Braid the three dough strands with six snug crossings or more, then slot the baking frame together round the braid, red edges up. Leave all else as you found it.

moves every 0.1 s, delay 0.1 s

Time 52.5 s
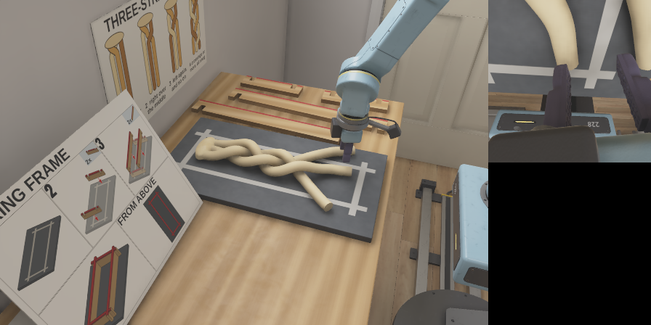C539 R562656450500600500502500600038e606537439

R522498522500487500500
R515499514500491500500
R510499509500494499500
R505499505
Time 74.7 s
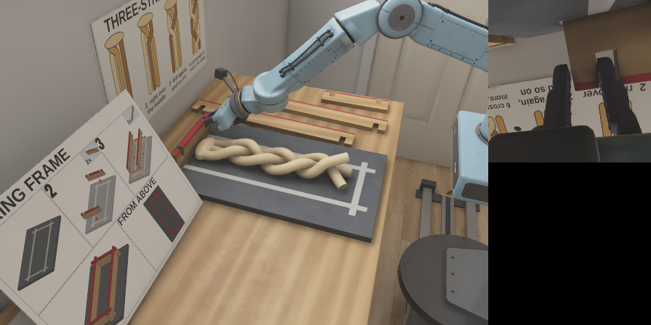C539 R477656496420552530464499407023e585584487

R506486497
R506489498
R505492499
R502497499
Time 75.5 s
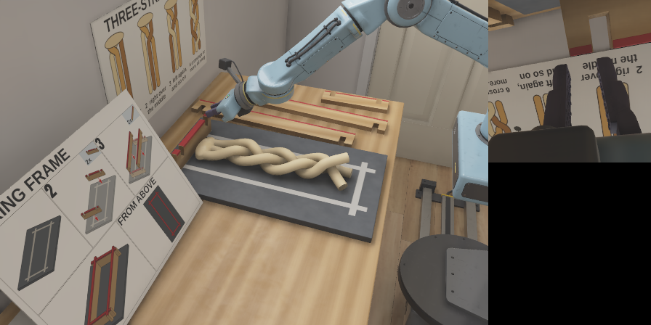C539 R480649495420552530464499407023e588578487

R524490517493511497500
R536485525489516495500
R544486530486519493500e523467520
R548488532485520493500e525468525
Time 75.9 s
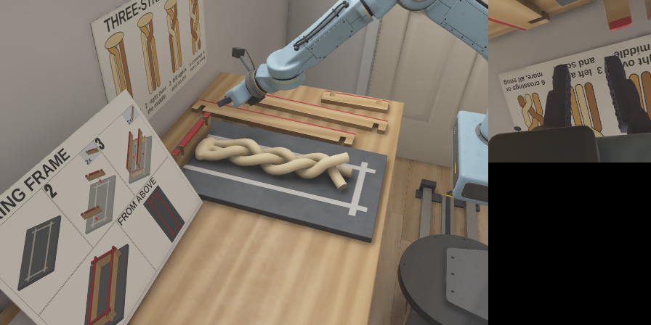C539 R492645503429560536448491415029e593569489

R548491532485521493500
R547495530485521493500
R548498531485521492500
R549500532484522492500
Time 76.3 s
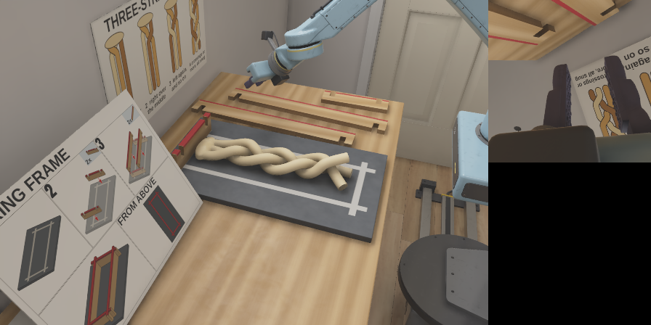C539 R512642517448575540424480438029e604557499

R547502530484521493500
R548502530485521493500
R549502530485521492500
R547504529485521492500
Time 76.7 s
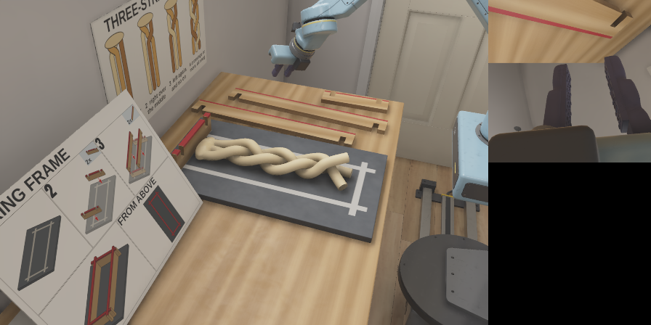C539 R533642530468589534407479469029e614550511

R547505529485521493500
R548507530484521493500
R546508528485520493500
R543510526486519493500
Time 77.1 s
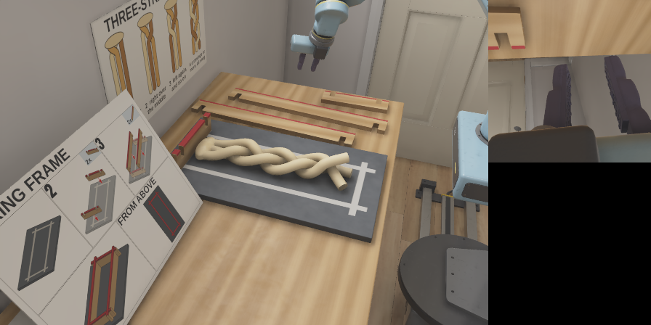C539 R553645543487597520401486503029e624547523

R537510522488517494500
R530509519490514495500
R524508515492510496500
R517506510494507497500
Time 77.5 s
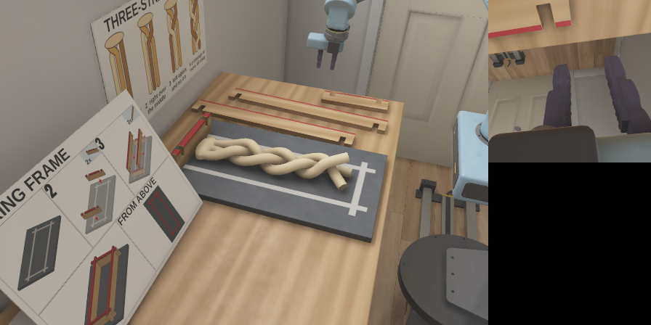C539 R568649552498600505404496528029e631548534

R510504506496505498500
R504501503
R502500501
hold
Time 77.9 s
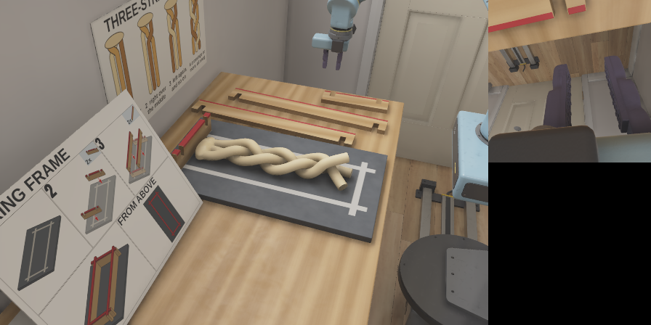C539 R572650555500600500406500533029e633549537

R500500500
R499501500499500501500
R499506498494500503500
R498511496487500505500
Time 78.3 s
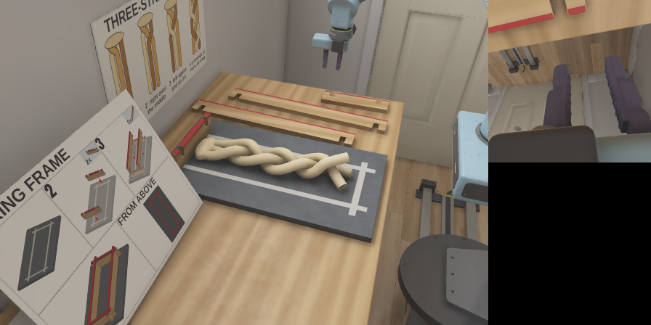C539 R572650554499600498406500533029e634549538

R497516494481500507500
R496519492477500508500
R496519491476500509500
R496517492478501508500
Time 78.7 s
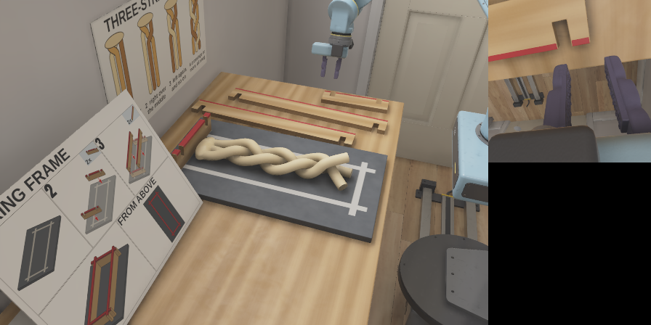C539 R571658552489595470406500533029e638557552

R497516492484501506500
R497516492490500504500
R497515492495500502500
R498513494
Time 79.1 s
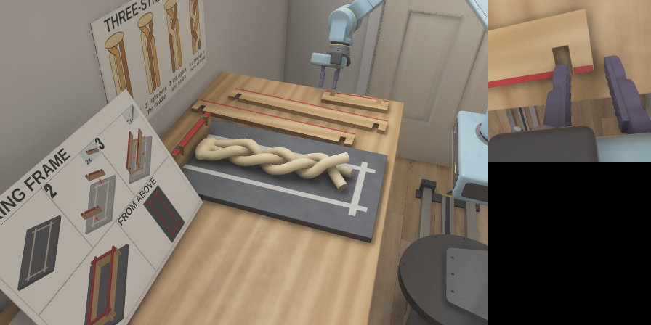C539 R569665548482585451406500533029e642570565

R499512496
R499510497
R499507498
hold
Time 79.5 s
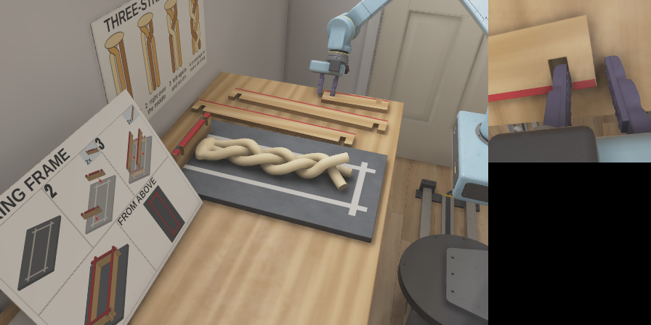C539 R569669547482585450406500534029e640574566

hold
R500500500500500500471
hold
hold
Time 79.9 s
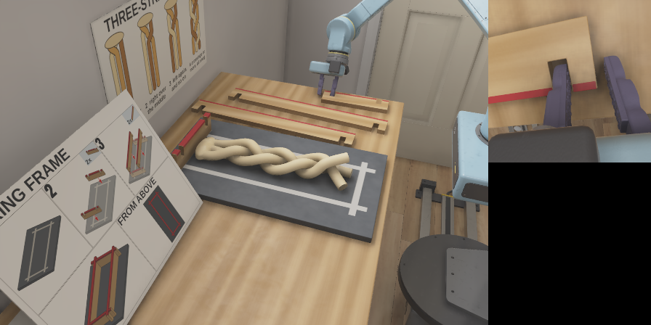C539 R569670546482585450406500534025e640575566

hold
hold
hold
R500498499
R500488497502501499500
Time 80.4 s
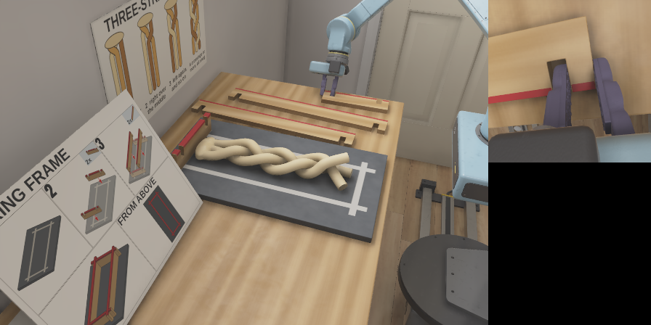C539 R569670546482585450406500534020e640575566

R500475492505503498500
R500466482511508494500
R500463473515513491500
R500469471516516489500
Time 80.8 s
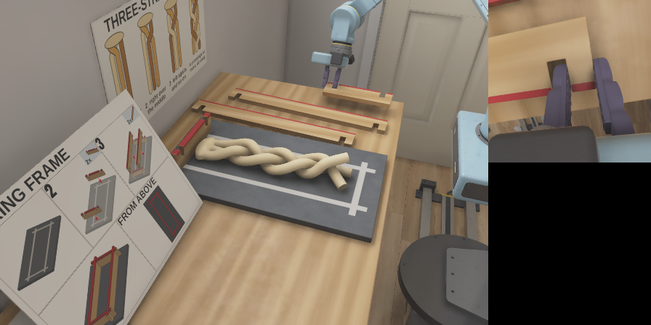C539 R569658541483591462409501542020e640563557

R502477475516519487500
R503481475515520487500
R504481472515520487500
R504483471515520486500
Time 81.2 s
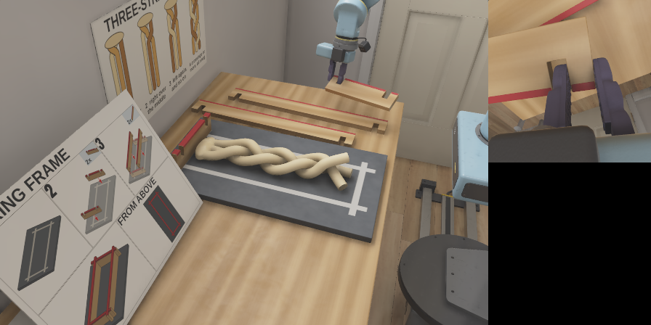C539 R570648529493599488425503566020e633544530

R503485470514520485500e486491454
R504487468512519484500e484498464
R505489467510519482500
R504491465507519480500
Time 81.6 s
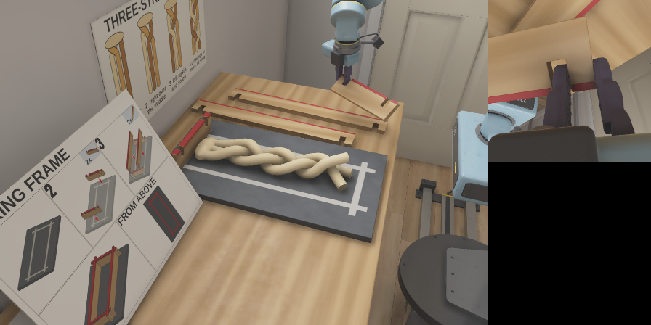C539 R572642515514599507449502586020e628539509

R504493464506519479500
R504494462506520479500
R503496460506520480500
R503497460505520480500
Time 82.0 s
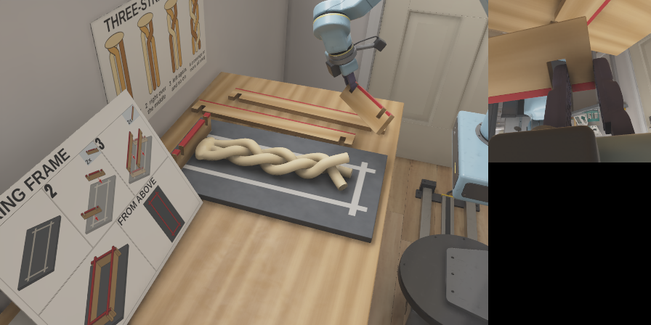C539 R574638499544590507478503597020e618543499

R504499458504520479500
R503502450501520480500
R502505442498520480500
R502507441496520481500
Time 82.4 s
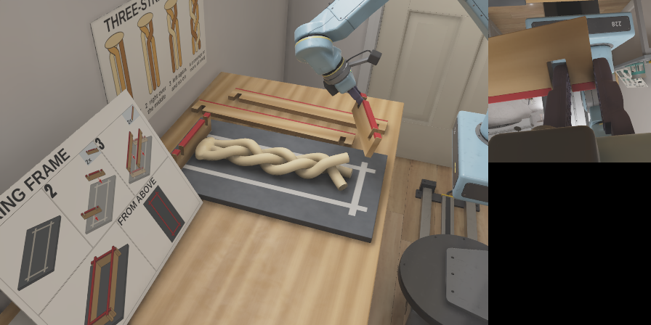C539 R575638479568573494508500600020e607552492

R501510444496520482500
R500516456497516486500
R500522469497510491500
R500524483
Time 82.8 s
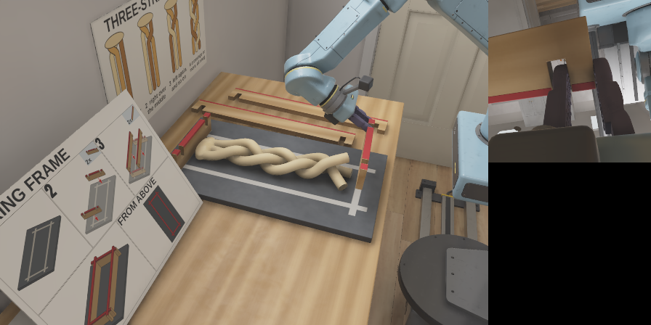C539 R576644458580554473533499595020e597563486

R499523492
R499517497
R500511498
R500505499
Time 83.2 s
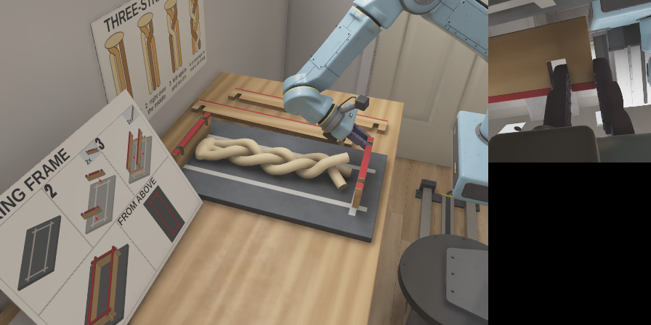C539 R576652454580553471535500594020e593570484

R500502500500501500500
hold
hold
R499504500
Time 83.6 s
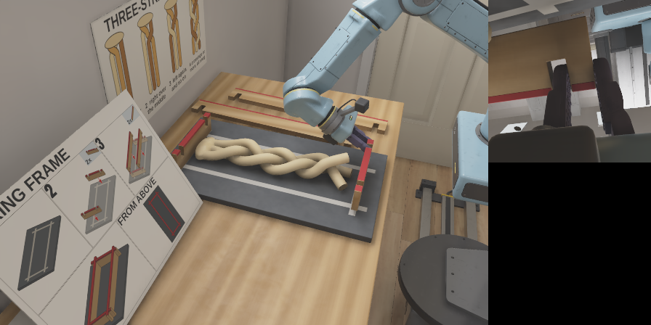C539 R576653454580553470535500594020e592571484

R498508499
R498509499499499500500
R499507499
R500504500
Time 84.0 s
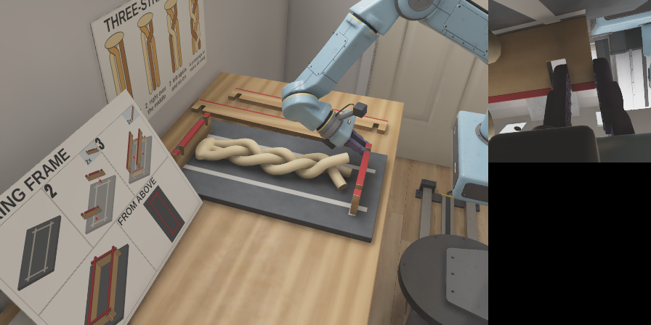C539 R575656454580552470535500594020e591573484

hold
hold
R500500500500500500510
R500500500500500500507
hold
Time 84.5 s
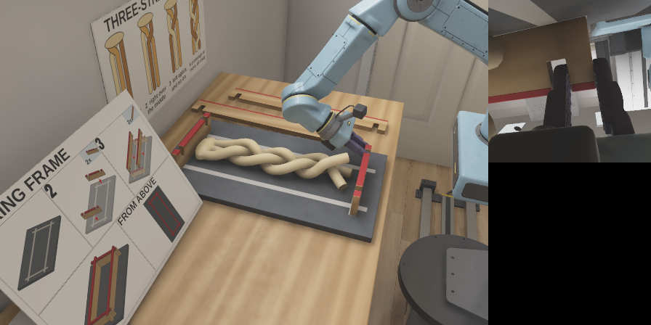C539 R575657453580552470535500594020e591574484

hold
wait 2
R499499499
R499496499
R499491499
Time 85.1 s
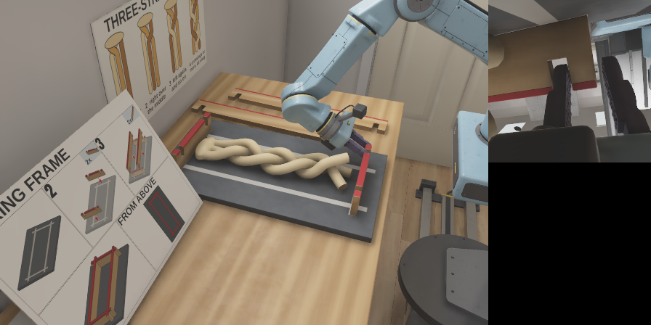C539 R575657453580552470535500594027e591574484

R496487501
R493485502
R493488502
R496491502
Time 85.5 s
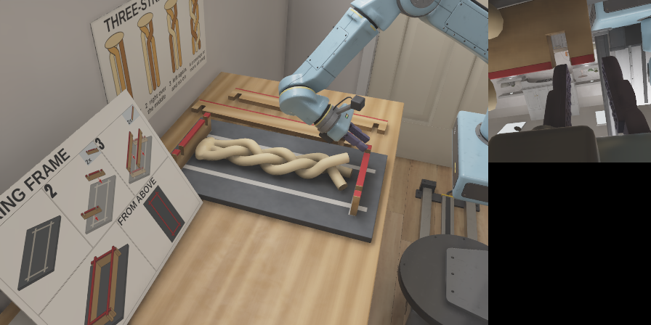C539 R573651454580553470535500594027e592572484

hold
R499499500
hold
hold
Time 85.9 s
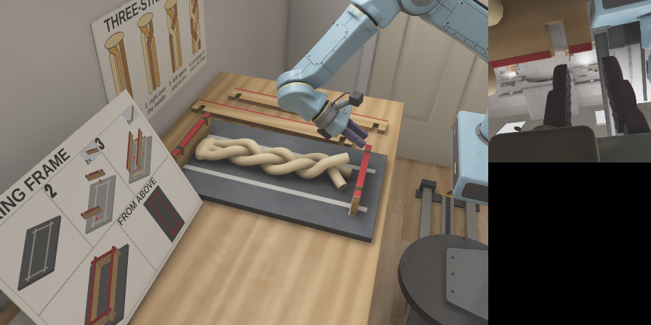C539 R572650454580553470535500594027e592571485

R505495507499496504500
R510490515497490508500
R515486523495485512500
R518486527494481514500
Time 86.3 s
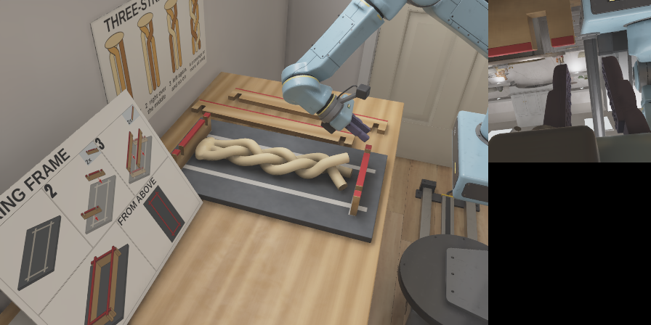C539 R575647458578558476525506597027e595567486

R518488529494480515500
R518491528494480515500
R516495526495480515500
R516496526494479515500
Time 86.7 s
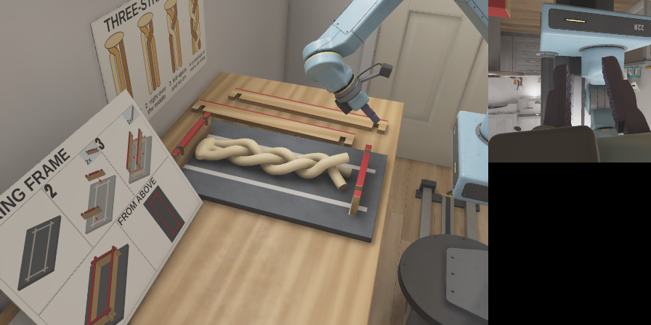C539 R583643471568573492493517598027e606553490

R516498525494480515500
R516500526494480515500
R516501526494480515500
R516502526494480516500
